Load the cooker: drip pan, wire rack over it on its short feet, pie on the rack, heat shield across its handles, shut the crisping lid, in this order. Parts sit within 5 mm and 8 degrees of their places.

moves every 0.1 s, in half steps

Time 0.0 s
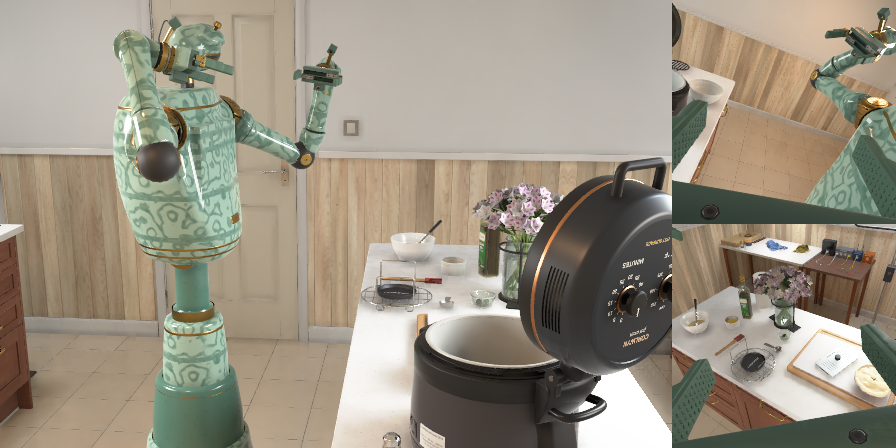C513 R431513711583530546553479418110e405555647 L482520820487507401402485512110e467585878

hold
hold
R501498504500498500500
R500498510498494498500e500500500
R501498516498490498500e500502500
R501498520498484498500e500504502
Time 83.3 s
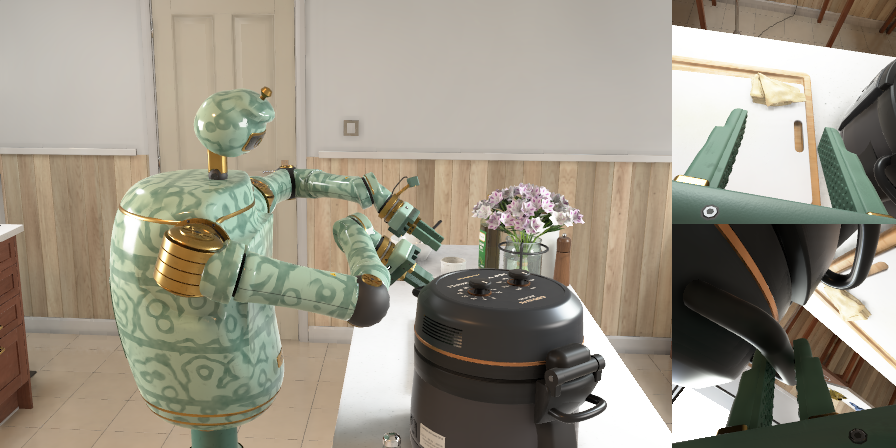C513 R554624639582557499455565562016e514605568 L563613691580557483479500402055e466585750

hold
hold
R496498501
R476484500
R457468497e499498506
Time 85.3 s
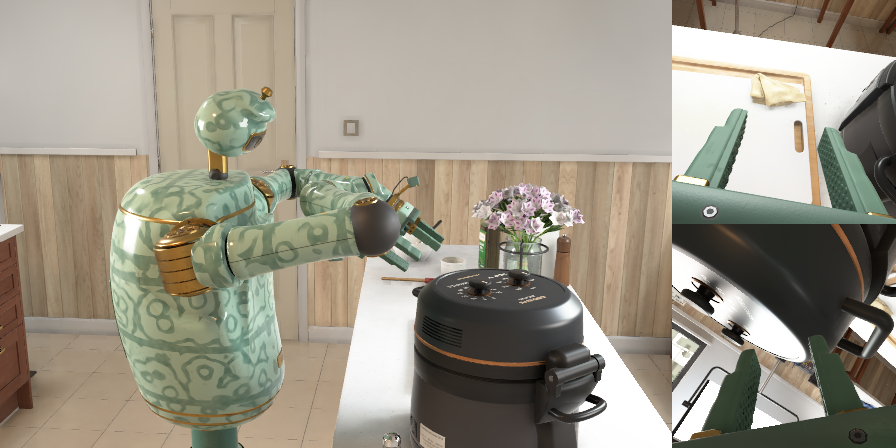C513 R539601612582557499456565562038e516566544 L563613691580557483479500402055e466585750

hold
hold
hold
hold
hold
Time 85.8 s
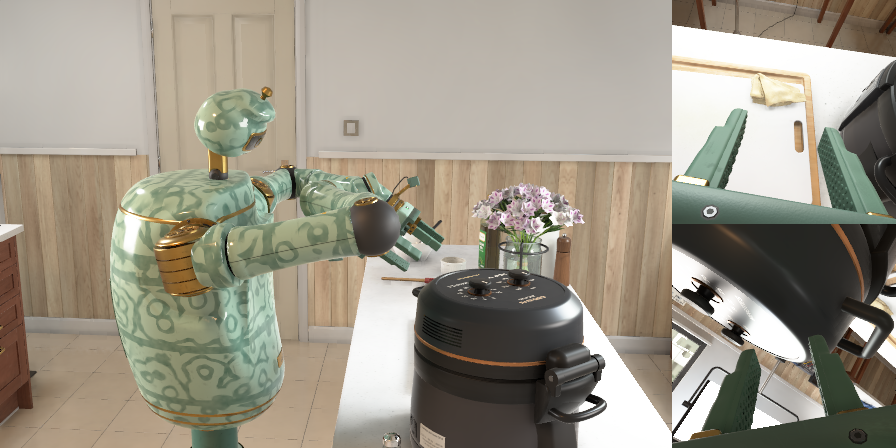C513 R539601612582557499456565562038e516566544 L563613691580557483479500402055e466585750

done
